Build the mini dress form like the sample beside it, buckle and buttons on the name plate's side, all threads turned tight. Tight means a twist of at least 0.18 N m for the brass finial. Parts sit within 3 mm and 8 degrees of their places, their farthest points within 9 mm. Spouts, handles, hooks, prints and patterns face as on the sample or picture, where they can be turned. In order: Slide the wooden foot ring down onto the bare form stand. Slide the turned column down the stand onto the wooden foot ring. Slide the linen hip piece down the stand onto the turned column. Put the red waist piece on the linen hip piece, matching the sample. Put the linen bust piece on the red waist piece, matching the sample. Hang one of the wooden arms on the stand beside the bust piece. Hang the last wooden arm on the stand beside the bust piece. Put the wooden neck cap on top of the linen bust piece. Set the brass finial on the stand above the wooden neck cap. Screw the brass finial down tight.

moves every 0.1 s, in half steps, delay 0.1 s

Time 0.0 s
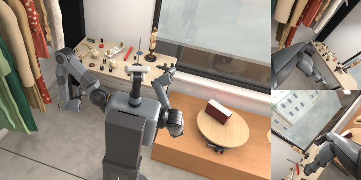C543 R577758596461528588592514537096t517487622i529606624m506607625r482607621e595814497 L440798562563530572576493436096t517513622i529394623m506393625r482393621e420701527

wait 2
R502496499502498493500
R503488501505498485500
R503480503508496476500
R504474505511494466500
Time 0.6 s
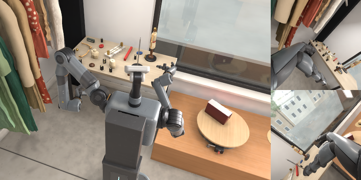C543 R577756596462529588592506538096t517487622i529606624m506607625r482607621e597814497 L440798562563530572576493436096t517513622i529394623m506393625r482393621e420701527

R503468503514492456500
R503462501516492445500
R500458500517492436500e568466494
R496458500518490429500e575458489
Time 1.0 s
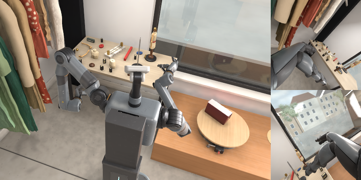C543 R578749597468533589585468542096t517487622i529606623m506607625r482607621e606810496 L440798562563530572576493436096t517513622i529394623m506393625r482393621e420701527

R491458499517490421500e575450485
R488460496518490412500e577442482
R484464491518492406500e577434478
R481472490519492401500e573426473
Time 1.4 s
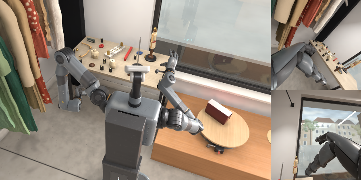C543 R577740596484536592545420539096t517487622i529606623m506607625r482607621e623799494 L440798562563530572576493436096t517513622i529394623m506393625r482393621e420701527

R481478488518492399500e569418468
R481490488517494396500e564412465
R484500487516494394500
R490508485514494394500
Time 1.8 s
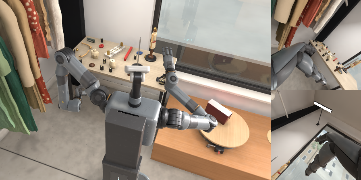C543 R573736594506527596472408528096t517487622i529606623m506607625r482607621e638782487 L440798562563530572576493436096t517513622i529394623m506393625r482393621e420701527

R496516484513494397500
R503524484510496400500
R511528485509496403500
R520530484506494408500
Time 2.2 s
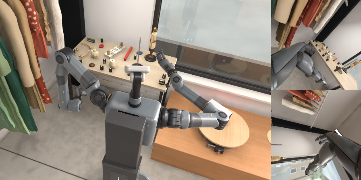C543 R573739590517508598414453519096t517487622i529606623m506607625r482607621e647761477 L440798562563530572576493436096t517513622i529394623m506393625r482393621e420701527

R526530484503494416500
R530530483501496423500
R534526483500496432500
R534524483499496441500
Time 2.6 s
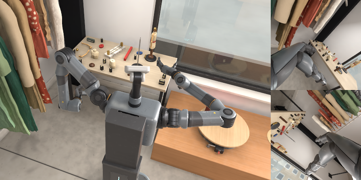C543 R579746587514495599402513514096t517487622i529606623m506607625r482607621e648743467 L440798562563530572576493436096t517513622i529394623m506393625r482393621e420701527

R531520486496496450500
R527516488496496461500
R524512489498498471500
R518510491499500479500
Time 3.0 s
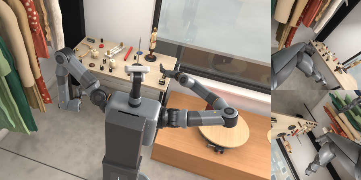C543 R585750584508493599412546511096t517487622i529606623m506607625r482607621e645733459 L440798562563530572576493436096t517513622i529394623m506393625r482393621e420701527

R509504495498500490500
hold
R500500500500500500500
hold
hold
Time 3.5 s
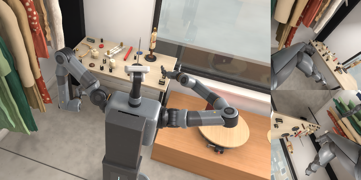C543 R587751583508492599415552510096t517487622i529606623m506607625r482607621e644730457 L440798562563530572576493436096t517513622i529394623m506393625r482393621e420701527

R500498500
R497498499501498497500
R489498500503492490500
R480500499502486482500
R473498497505482473500e503502514
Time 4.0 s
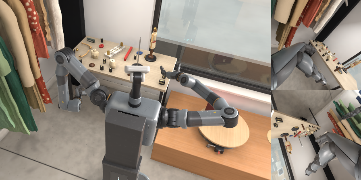C543 R585750583503491600418556508096t517487622i529606623m506607625r482607621e645731458 L440798562563530572576493436096t517513622i529394623m506393625r482393621e420701527

R466498494506476466500e503498514
R458498490508470459500e503502520
R453502490511464449500e503502526
R453506490512460440500e504500533
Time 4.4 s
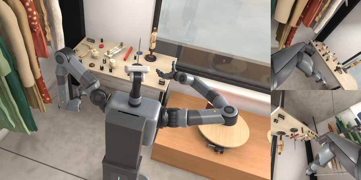C543 R576750581480488597437577497096t517487622i529606623m506607625r482607621e645732461 L440798562563530572576493436096t517513622i529394623m506393625r482393621e420701527

R453510488512458434500e503496537
R456514486514456429500e502494540
R465516485514454424500e497490544
R474518486513452420500e493482545
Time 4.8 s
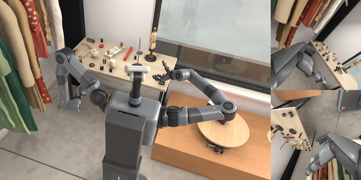C543 R565753578445497584485599493096t517487622i529606623m506607625r482607621e646731469 L440798562563530572576493436096t517513622i529394623m506393625r482393621e420701527

R483518489514454416500e490474547
R495514493513456414500e487468545
R507510495510460413500e484464542
R518502497506466414500e480460539
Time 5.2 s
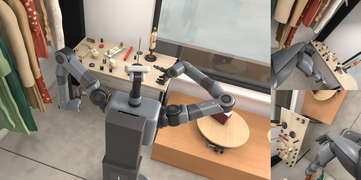C543 R562758575428532562547588509096t517487622i529606623m506607625r482607621e644726478 L440798562563530572576493436096t517513622i529394623m506393625r482393621e420701527

R528494500505472417500e477456534
R533486503503476422500e476454528
R535478502501482429500e477458524
R537472501502486435500e477460517
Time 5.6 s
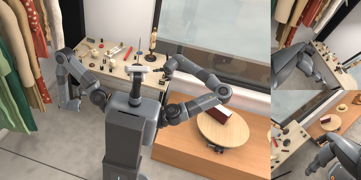C543 R569757574448569550585545527096t517487622i529606623m506607625r482607621e639717486 L440798562563530572576493436096t517513622i529394623m506393625r482393621e420701527

R535470502501490444500e478464510
R530470500500494455500e479468506
R523474500499498464500
R517480500499500475500
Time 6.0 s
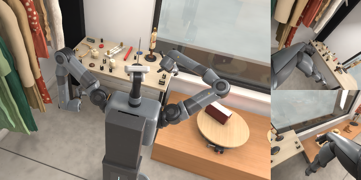C543 R577751575475584547594509533096t517487622i529606623m506607625r482607621e634709488 L440798562563530572576493436096t517513622i529394623m506393625r482393621e420701527

R511488500499500485500
hold
hold
hold
hold
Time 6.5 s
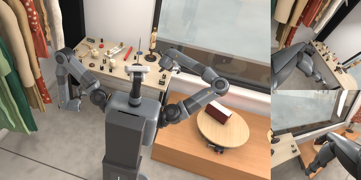C543 R579749575483587547594500533096t517487622i529606623m506607625r482607621e633707489 L440798562563530572576493436096t517513622i529394623m506393625r482393621e420701527

L495500498500498500500
L485504493497492499500
L471506485497486497500
L460508479497480497500
L448512470495474498500
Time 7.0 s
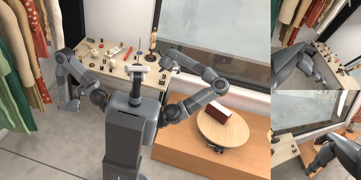C543 R579749575483587547594500533096t517487622i529606623m506607625r482607621e633707489 L436799561559530575580491440096t517513622i529394623m506393625r482393621e419702527

L439514461493468498500e487508488
L428514450493462498500e486508484
L419512436493456498500e484512487
L411512422492452501500e485514489
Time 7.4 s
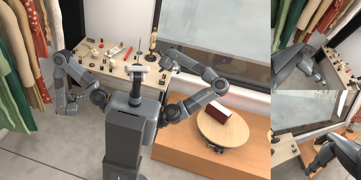C543 R579749575483587547594500534096t517487622i529606623m506607625r482607621e633707489 L422802553541533585591487461096t517513622i529394623m506393625r482393621e417704524

L407508405491448503500e484514485
L406502386492444507500e481516484
L408494368492442512500e479518484
L413484351489440515500e482518481
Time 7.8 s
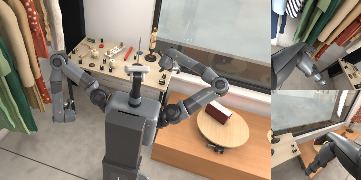C543 R579749575483587547594500534096t517487622i529606623m506607625r482607621e633707489 L401803532506540592599488499096t517513622i529394623m506393625r482393621e413707521

L421468335488438519500e482516479
L434450322486440526500e482518479
L448432315484442532500e482518479
L462408311484444536500e483518478
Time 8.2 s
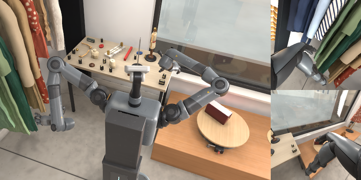C543 R579749575483587547594500533096t517487622i529606623m506607625r482607621e633707489 L383797497461546580591505542096t517513622i529394623m506393625r482393621e409711517

L473392331495444543500e486518480
L475410392524452547500e491514486
L471454468559466544500e496508495
L472492521584476541500e500502504
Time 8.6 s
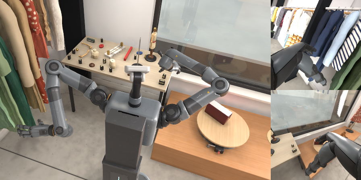C543 R579749574483587547594500534096t517487622i529606623m506607625r482607621e633707489 L375776462423528556563527573096t517513622i529394623m506393625r482393621e406715513

L477510543596480539500e503498507
L491518544597484536500e503496509
L506520540597484536500e505496509
L518516536593484538500e507492508
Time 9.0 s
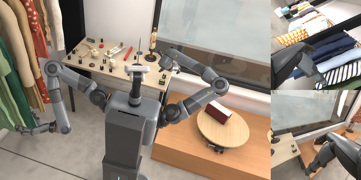C543 R579749575483587547594500533096t517487622i529606623m506607625r482607621e633707489 L369775469415469542547487587096t517513622i529394623m506393625r482393621e406715514

L521500528584484543500e511486513
L520476518571486553500e517478523
L517448511557488562500e525472531
L515428507547492568500e534468541
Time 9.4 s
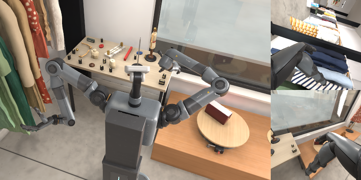C543 R579749574483587547594500533096t517487622i529606623m506607625r482607621e633707489 L374773473431428499549452572096t517513622i529394623m506393625r482393621e409712518

L519422510537496571500e541468547
L525428516531500572500e542478550
L532440522526504569500e541486553
L535454525523508566500e541492553
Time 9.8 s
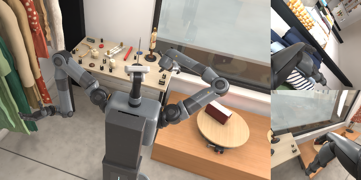C543 R579749574483587547594500533096t517487622i529606623m506607625r482607621e633707489 L379756475476407472570463561096t517513622i529394623m506393625r482393621e417705527

L536466529520510561500e540498551
L539476530516510554500e540502549
L540486528514510548500e536506546
L538494527510510543500e532510541
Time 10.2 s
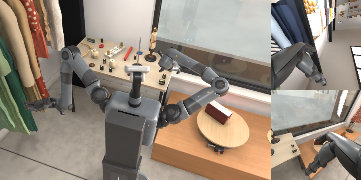C543 R579749575483587547594500533096t517487622i529606623m506607625r482607621e633707489 L389748481516411458585491552096t517513622i529394623m506393625r482393621e426704539

L535498525508510540500e531512538
L532502522506510534500e528514534
L529504519504510528500e523514528
L525506516502508523500e519512523
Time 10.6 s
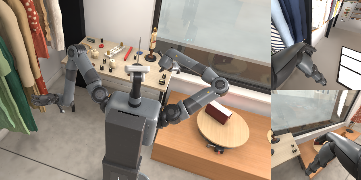C543 R579749575483587547594500533096t517487622i529606623m506607625r482607621e633707489 L397748486537422450589514544096t517513622i529394623m506393625r482393621e433707547

L519506512503506518500e515512518
L514504508503504514500e511508513
L508504505501502508500e507506508
L505502502
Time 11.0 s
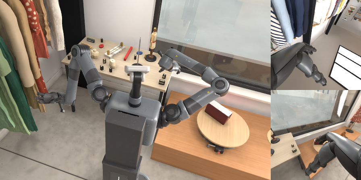C543 R579749575483587547594500533096t517487622i529606623m506607625r482607621e633707489 L402749489545429447588526540096t517513622i529394623m506393625r482393621e437709551

hold
hold
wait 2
L497500499
L495500493503500501500
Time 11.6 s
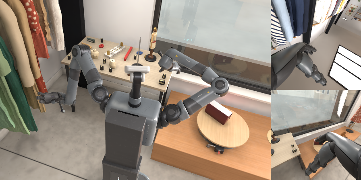C543 R579749575483587547594500533096t517487622i529606623m506607625r482607621e633707489 L403749489546429447588527540096t517513622i529394623m506393625r482393621e437709552

L495500487506500500500
L491500482508502499500e508500505
L489498476509502501500e510502509
L486498473511502500500e508500505
